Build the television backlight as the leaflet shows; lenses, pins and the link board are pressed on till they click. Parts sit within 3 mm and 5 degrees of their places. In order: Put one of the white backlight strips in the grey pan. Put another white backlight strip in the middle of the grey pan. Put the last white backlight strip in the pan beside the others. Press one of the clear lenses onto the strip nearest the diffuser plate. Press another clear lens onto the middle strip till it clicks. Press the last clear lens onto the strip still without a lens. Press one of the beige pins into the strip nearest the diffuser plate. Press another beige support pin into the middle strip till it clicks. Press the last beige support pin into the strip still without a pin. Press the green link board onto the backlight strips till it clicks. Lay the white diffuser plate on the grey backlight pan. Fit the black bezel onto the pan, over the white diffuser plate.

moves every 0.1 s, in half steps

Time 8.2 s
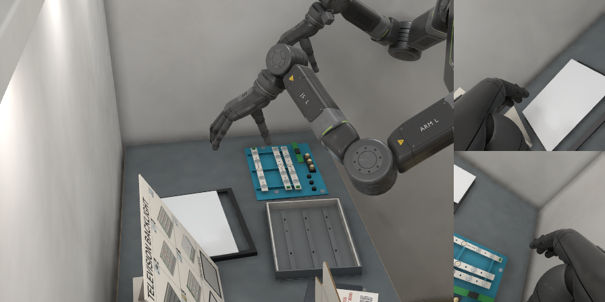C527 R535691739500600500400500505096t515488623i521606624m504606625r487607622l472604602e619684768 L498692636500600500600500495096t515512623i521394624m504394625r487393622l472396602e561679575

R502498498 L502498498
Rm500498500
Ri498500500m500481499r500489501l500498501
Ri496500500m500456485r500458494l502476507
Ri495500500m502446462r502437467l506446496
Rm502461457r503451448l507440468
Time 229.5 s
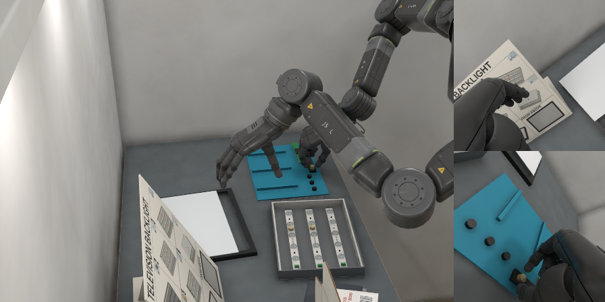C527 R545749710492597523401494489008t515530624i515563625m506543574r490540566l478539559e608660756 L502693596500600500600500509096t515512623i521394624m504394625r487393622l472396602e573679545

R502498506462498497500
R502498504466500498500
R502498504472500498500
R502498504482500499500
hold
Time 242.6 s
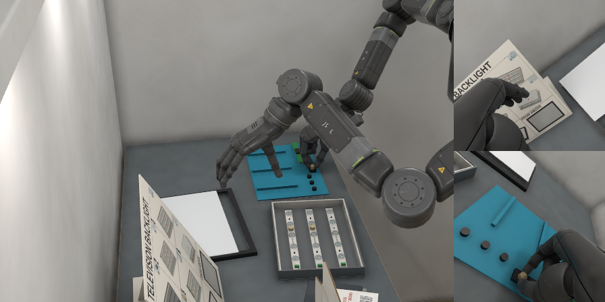C527 R546750711492600499401492491000t516537625i516559625m506544567r490541560l478540554e614653759 L502693596500600500600500509096t515512623i521394624m504394625r487393622l472396602e573679545

hold
hold
hold
Rt500502499i500498499
Rt501500500i500501500
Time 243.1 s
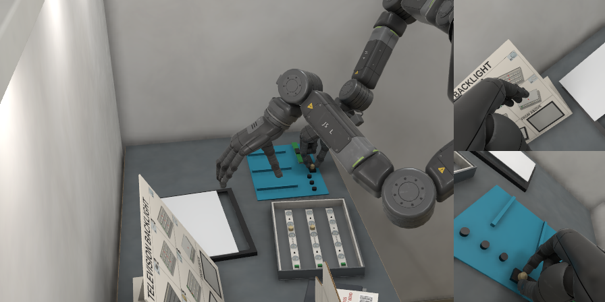C527 R546749711492600499401492491001t515536625i516560625m506544567r490541560l478540554e614653759 L502693596500600500600500509096t515512623i521394624m504394625r487393622l472396602e573679545

Rt500499500
Rt500498500i500502500
Rt500498500i500502500
Rt500497500i500503500
Rt500496500i499502500m500500502r500500502l500500502
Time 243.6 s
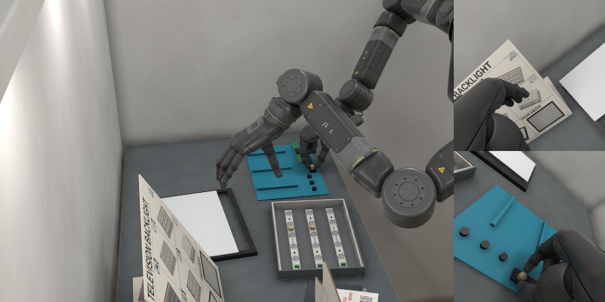C527 R546749711492600499401492491006t515533625i516563625m506544567r490541560l478540555e614653759 L502692596500600500600500509096t515512623i521394624m504394625r487393622l472396602e573679545

Rm500499504l501499503
Rr500500502
Rm500499503r500500502l500499503
Rm500500502r500500502l500500502
Rm500500502r500500502l500500502
Rm500501502r500500502
hold
Rr500499501
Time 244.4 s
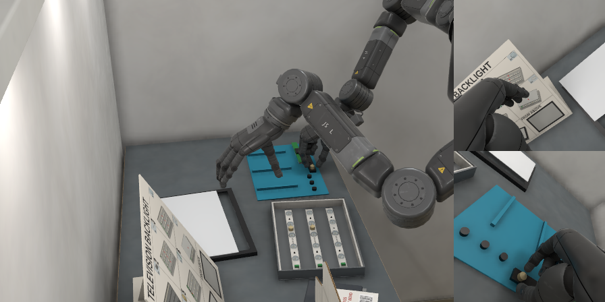C527 R546749711492600499401492491008t515530625i515564625m507544574r490541565l479539560e614653759 L502693596500600500600500509096t515512623i521394624m504394625r487393622l472396602e573679545

R500498498502498498500
R498498496r500499501
hold
R498498496500500498500
R500498498
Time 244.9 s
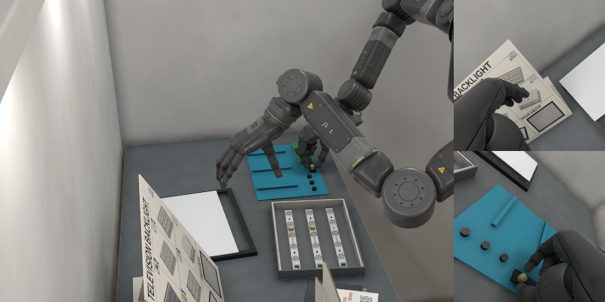C527 R545750711493600500401493490008t515530625i515564625m507544574r490540566l479539560e613653759 L502693596500600500600500509096t515512623i521394624m504394625r487393622l472396602e573679545

hold
hold
Rt500506500i500496500
hold
R502498496t500506500i500495500
Rt500506500i500495500
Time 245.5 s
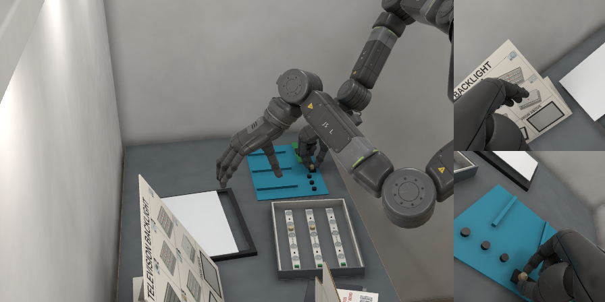C527 R545750711494600500401494490001t515536625i516560626m507544574r490540566l479539560e613653759 L502692596500600500600500509096t515512623i521394624m504394625r487393622l472396602e573679545

Rt500502499i500499499
R502498498t501507497i501493497m500500499r500500499l500500499
Rt502513495i502487495m500500497r500500497l501500497
Rt502517493i503484494
Rm500500497r500500497l501500497
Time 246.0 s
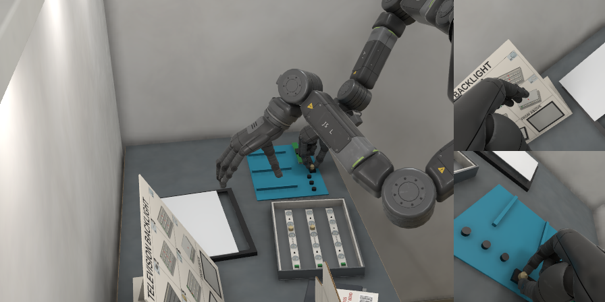C527 R545750710494600500401494490000t515538624i516558625m507544571r490540563l479539557e613653759 L502693596500600500600500509096t515512623i521394624m504394625r487393622l472396602e573679545

Rm500500497r500500497
Rt502516494i502484494m500500497r500500497l500500498
Rm500500497r500500497l500500498
Rt502517494i503483494m500500497r500500497l500501498
Rm500500497l500501498
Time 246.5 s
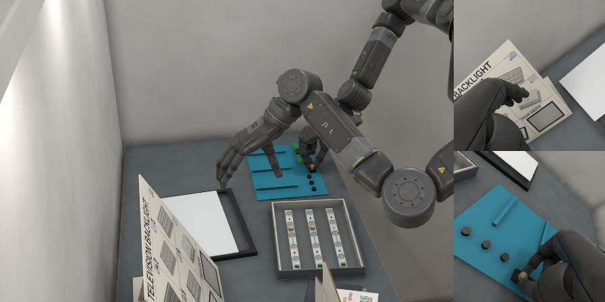C527 R545750710494600500401494490000t515538624i516558625m507544567r491540559l479540553e613653759 L502693596500600500600500509096t515512623i521394624m504394625r487393622l472396602e573679545

Rm500500497r499501498l500501498
hold
Rm500501498l500501499
Rt502513495i502488495r500501499
Rt501504499i501496499m500500501r501500500
Rt500499500i500501500m500499501r500500501l500499501
Rt500499500
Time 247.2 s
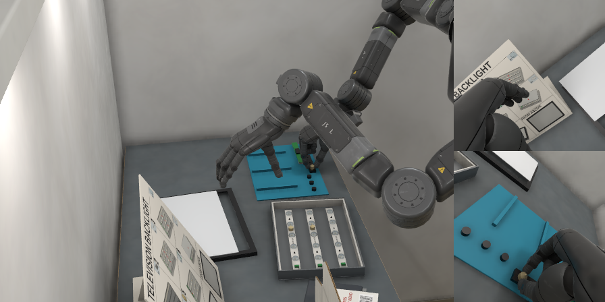C527 R545750710494600500401494490001t515536624i517559625m507545564r490541557l478541552e613653759 L502693596500600500600500509096t515512623i521394624m504394625r487393622l472396602e573679545

Rt500498500i499501500
Rt500498500i499502500
hold
Rt500498500m500500501
Rm500499505r500500503l501499503
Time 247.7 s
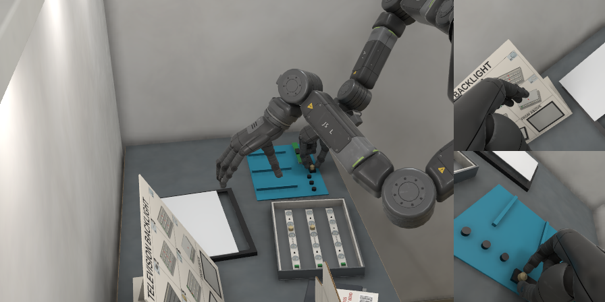C527 R545750710494600500401494490004t515533624i516561625m507544565r490541558l478540553e613653759 L502693596500600500600500509096t515512623i521394624m504394625r487393622l472396602e573679545

Rt500498500m500500504r500500504l501499504
Rm500500503l500500502
R502496498m499500502r500500502l500500502
Rm499500502r500500502
Rm500500502r500500502
R500498498m500500502r500500502l500500502
R500498496m500500502r500500502
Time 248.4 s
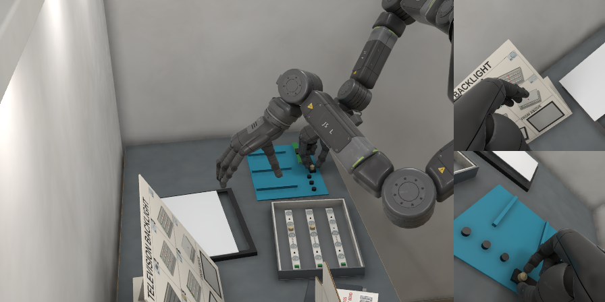C527 R545749710494600500401494490006t514532624i515562626m506543571r490541564l478539558e613653759 L502693596500600500600500509096t515512623i521394624m504394625r487393622l472396602e573679545

Rm500500502r500500502
R500496496m500500502l501500501
Rm500500502
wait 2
Rt500505500i500495500
hold
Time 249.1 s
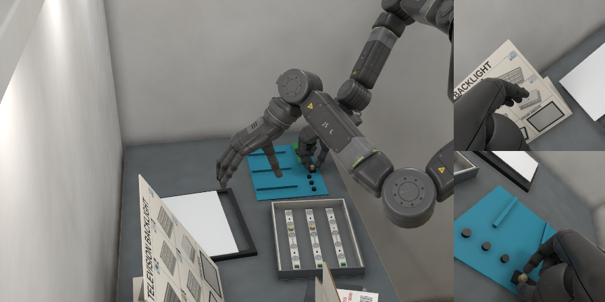C527 R545749710494600500401494490006t514532624i515562626m506543574r490541566l479539559e613653759 L502693596500600500600500509096t515512623i521394624m504394625r487393622l472396602e573679545

R502500498i501494500
Rt501502499i501496499
Rt502509497i502490496m500500498r500500498l500500499
Rt502516494i503484493m500500497r500500497l500500497
Rt502518493i503482492m500500497r500500497l501500497
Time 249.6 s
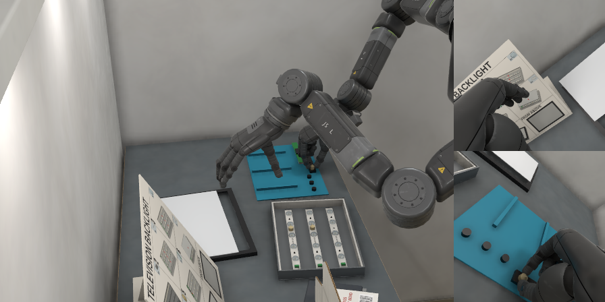C527 R545750710494600500401494490000t515536624i516557625m506544572r490541564l479539558e613653759 L502693596500600500600500509096t515512623i521394624m504394625r487393622l472396602e573679545

Ri503483493m500500497r500500497
Rt502517494m500500497r500500497l501501498
Rm500500497r500500497l500500498
Ri501482493m500500497r500500497l500500498
Rt505516495m500500497r500500497l500500498
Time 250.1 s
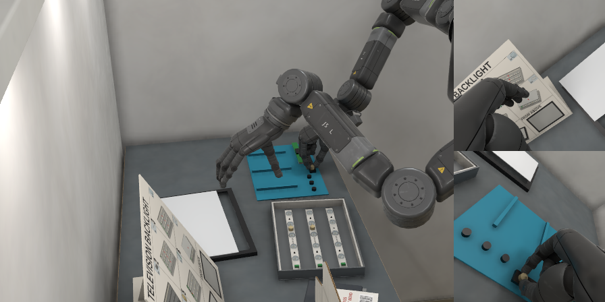C527 R545750710494600500401494490000t513537623i517557625m506544568r490540560l479539554e613653759 L502693596500600500600500509096t515512623i521394624m504394625r487393622l472396602e573679545

hold
Rt505517494i503483493m500500497r500501498l500501498
hold
Rt503513495i502487495
Rt501504499i501496499m500500501l500500501
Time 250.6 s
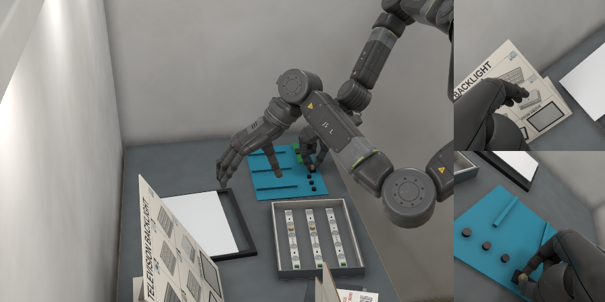C527 R545750710494600500401494490000t514536624i516557625m507544564r490541557l479540552e613653759 L502693596500600500600500509096t515512623i521394624m504394625r487393622l472396602e573679545

Rt500499500i500501500m500500502r500499501l500499501
Rt500499500i500501500
Rt500498500i499501500
Rt500498500i499502500
hold
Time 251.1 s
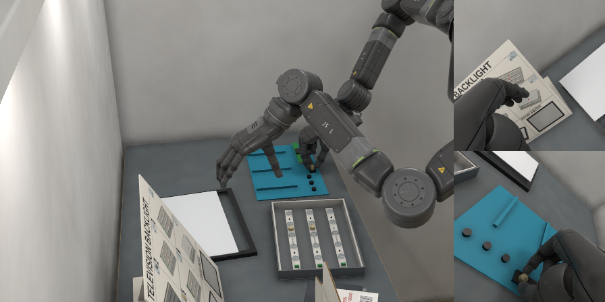C527 R545750710494600500401494490004t513533624i516559626m507544566r491540558l478540553e613653759 L502693596500600500600500509096t515512623i521394624m504394625r487393622l472396602e573679545

R500496498
Rt501500500i500501500m500500502r500500503l501500502
Rt501500500i500501500r500500504
Ri500501500m500500502r500499503l500500504
R502498498m500500502r500500502
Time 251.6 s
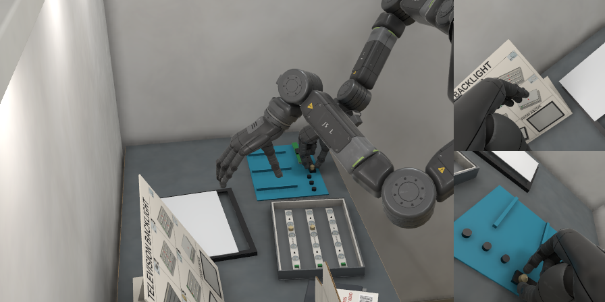C527 R545750710494600500401494490005t514532624i516561626m507544568r491540562l479539555e613653759 L502692596500600500600500509096t515512623i521394624m504394625r487393622l472396602e573679545

Rm500500502r500500502l500500503
Rm500500502
Rm500500502r500500502l500500502
Rm500500502r499500502
Rm499500502
Rm499500502r500500501
Rm500500502
Rm500500502
Rt501504500i501494500
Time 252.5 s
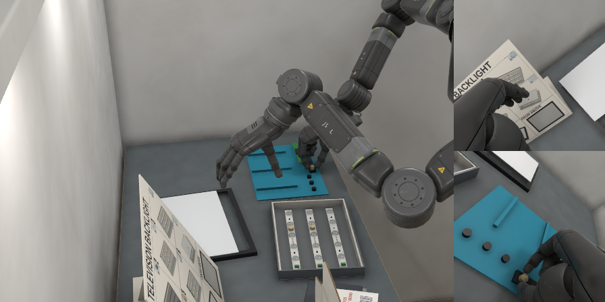C527 R545750710494600500401494490005t514532624i516561626m506543574r490540565l478539559e613653759 L502693596500600500600500509096t515512623i521394624m504394625r487393622l472396602e573679545

hold
Rt501504501i501494500
Rt501503499i501495498
Rt501510496i501488495m500500498r500501498l501500498
Rt502517493i503482492m500500497r500500497
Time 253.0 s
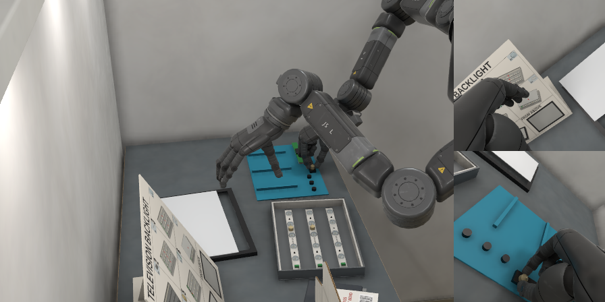C527 R545750710494600500401494490001t515534624i516556625m506544573r490540564l479539558e613653759 L502693596500600500600500509096t515512623i521394624m504394625r487393622l472396602e573679545

Rt502519493m500500497l501500497
Ri503483493m500500497r500500497
Rm500500497r500500497l500500498
Rt505517494m500500497r500500497l500500498
Rm500500497r500500497l500501498
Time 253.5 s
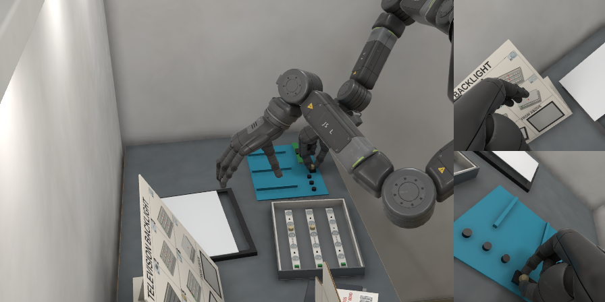C527 R545750710494600500401494490000t513536624i518556625m506544568r491540560l479540555e613653759 L502693596500600500600500509096t515512623i521394624m504394625r487393622l472396602e573679545

hold
Rm500500497r500501498l500501498
hold
Rt506518494m500500497r499501498l500501498
R502496500
hold
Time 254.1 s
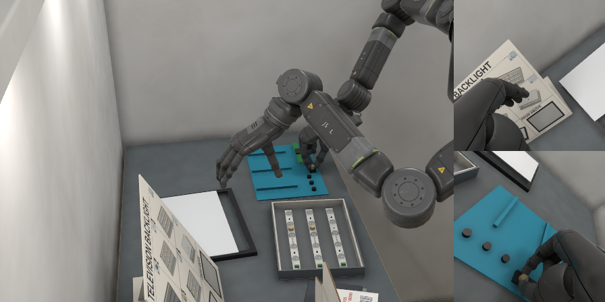C527 R545750710494600500401494490000t514536624i518556625m506544564r490541557l478541552e613653759 L502693596500600500600500509096t515512623i521394624m504394625r487393622l472396602e573679545

R500496502m500501499r500502499
hold
hold
hold
R502496498t505519493
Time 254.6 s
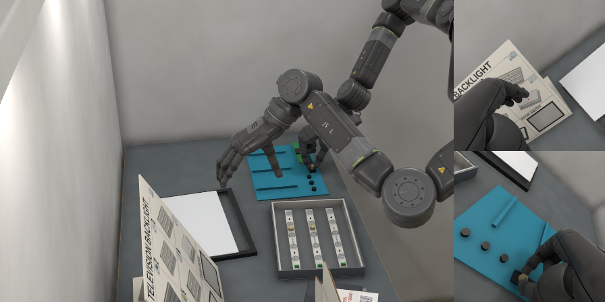C527 R545749710494600500401494490000t515536624i518556625m506545563r490543556l478542551e613653759 L502693596500600500600500509096t515512623i521394624m504394625r487393622l472396602e573679545

R502494498
R502490498
R502488496
R501480486
R498472472
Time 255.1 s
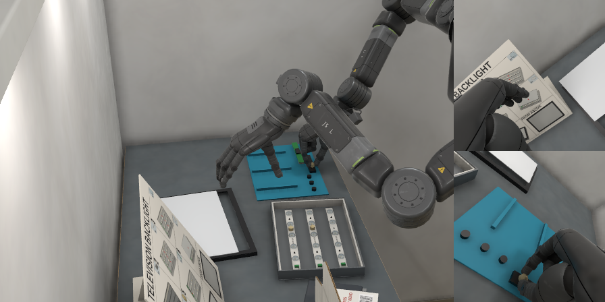C527 R545748710494600500401494490000t515536624i518556625m506545563r490543556l478542551e613652759 L502692596500600500600500509096t515512623i521394624m504394625r487393622l472396602e573679545

R498466448
R500466424500502500500
R505478404t506519493i502482493e457534483
R510488394502504500500
R512496391502504500500
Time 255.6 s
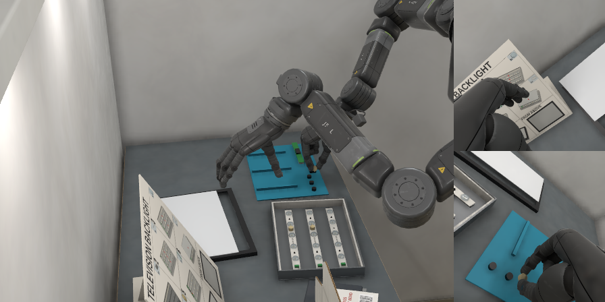C527 R545742692494600500401494491000t516536624i520556626m506545563r490543556l478542551e606658756 L502692596500600500600500509096t515512623i521394624m504394625r487393622l472396602e573679545

R514498389502506500500
R514498389i500481491
R514498387500504500500
R512498389500504500500e437574423
R512498389500506500500t507519493i495481491e438570413
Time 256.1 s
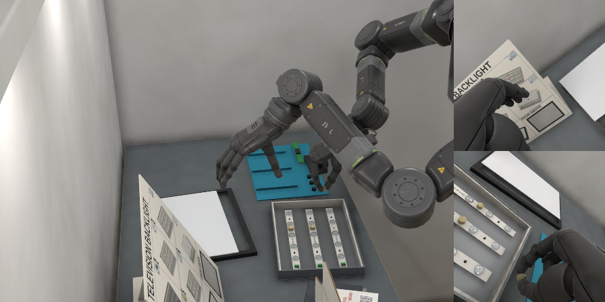C527 R548742665494600501400494495000t514537624i526554625m506545563r490543556l478542551e591677742 L502693596500600500600500509096t515512623i521394624m504394625r487393622l472396602e573679545

R512498391502506500500t509519493e443568406
R514502391e451564400
R513510403502502500500i501483493e463556407
R512518419500502500500e476544420
R509522438t499519492i503484493
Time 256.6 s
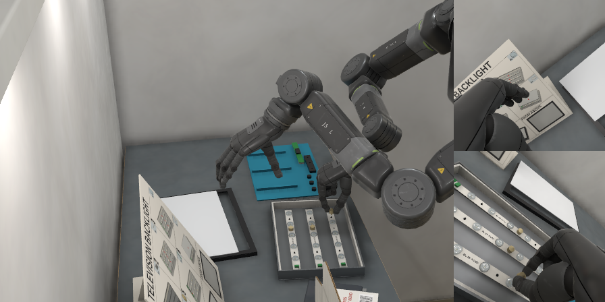C527 R551744641494600502400494498000t525537624i516556625m506545563r490543556l478542551e581691719 L502693596500600500600500509096t515512623i521394624m504394625r487393622l472396602e573679545

R505520458t495517493i503483493
R504512478
R503504492t493515494i503481492
hold
hold
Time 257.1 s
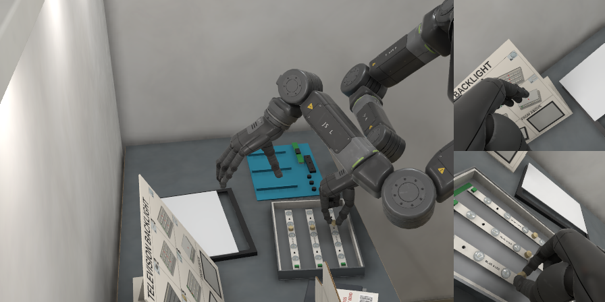C527 R551747635494600502400494499000t523537623i516557626m506545563r490543556l478542551e580695714 L502693596500600500600500509096t515512623i521394624m504394625r487393622l472396602e573679545

hold
R504500502506500502500t495516494
R506504502510500503500t494517494
R506506502
R504504502
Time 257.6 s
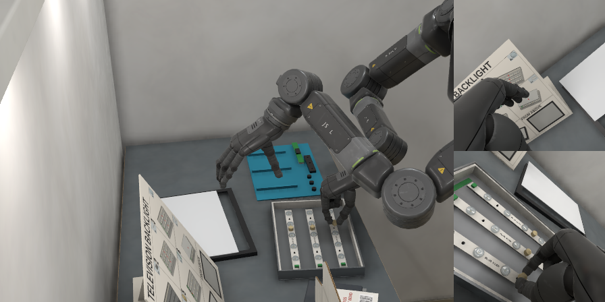C527 R552748636493600506400493498000t518536624i516557626m506545563r490543556l478542551e580695712 L502693596500600500600500509096t515512623i521394624m504394625r487393622l472396602e573679545

R500502502
R500502502
R500502502
R500502502
R502504500
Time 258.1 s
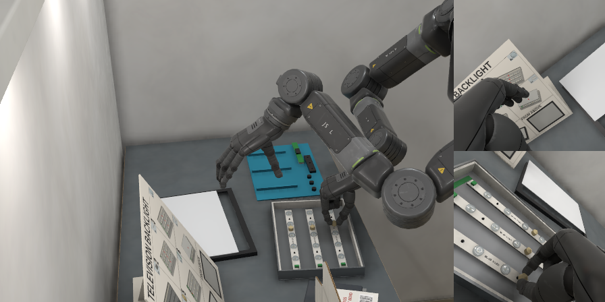C527 R551748636493600506400493498000t517536624i516557626m506545563r490543556l478542551e580695713 L502693596500600500600500509096t515512623i521394624m504394625r487393622l472396602e573679545

R502508500
hold
Rt498518493i504480492
R504504502502500500500
hold
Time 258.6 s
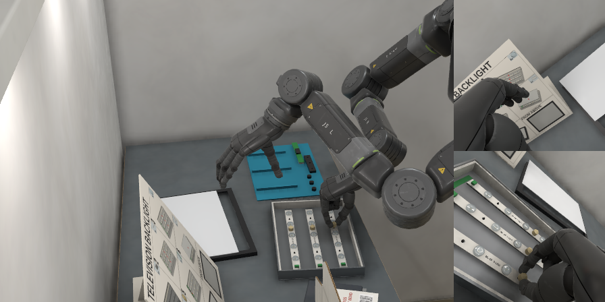C527 R551749636493600506400493498000t511538623i524554625m506545563r490543556l478542551e580696713 L502693596500600500600500509096t515512623i521394624m504394625r487393622l472396602e573679545

Rt505516494i495483492
R504500502t507510497i493489495
R502498502t508507498i495490495
R502496504t508507498i499489496
R500494502498500500500t505508498i500490496
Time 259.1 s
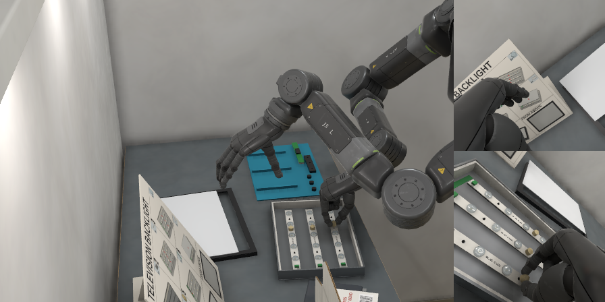C527 R551749636493600506400493498000t510536623i517556625m506545563r490543556l478542551e580696712 L502692596500600500600500509096t515512623i521394624m504394625r487393622l472396602e573679545

R500494500t503508498i500491497
R500494498496500500500t501507498i501492497
R502494498
Rt501507498
Ri501493498
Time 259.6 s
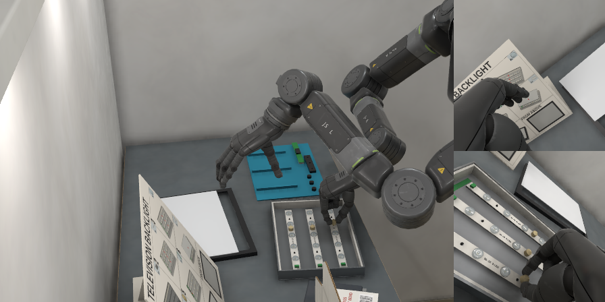C527 R551748636493600504400493499000t510535624i516556625m506545563r490543556l478542551e580695713 L502693596500600500600500509096t515512623i521394624m504394625r487393622l472396602e573679545

Rm500500501
Rr500500501
hold
hold
R501486512
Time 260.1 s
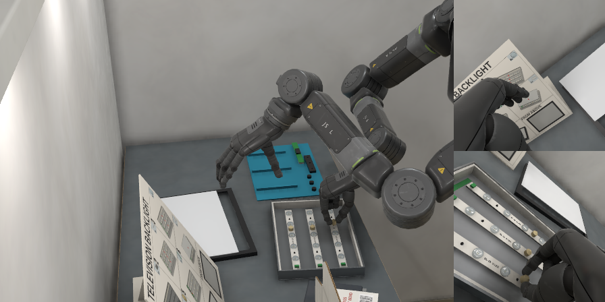C527 R551748636493600504400493498000t510535624i516556626m506545564r490543557l478542551e580695713 L502693596500600500600500509096t515512623i521394624m504394625r487393622l472396602e573679545

R500472526
R496466552502500500500e500466550
R495468574e509456569
R493480592504498500500e522448584
R495490602506496500500e534446589
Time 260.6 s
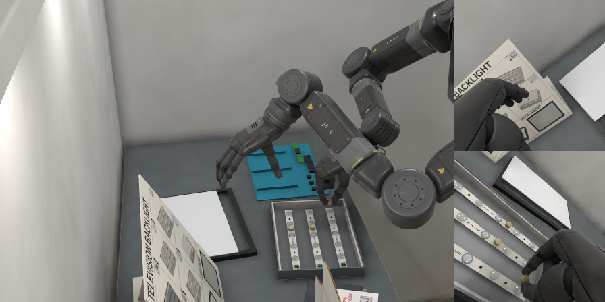C527 R550742652493600506400493498000t510535624i516556626m506545564r490543557l478542551e582688726 L502693596500600500600500509096t515512623i521394624m504394625r487393622l472396602e573679545

R492496604508496501500e540442585
R492498606508496501500e544438581
R492498604508496501500
R494500606510494501500
R494498604510494503500
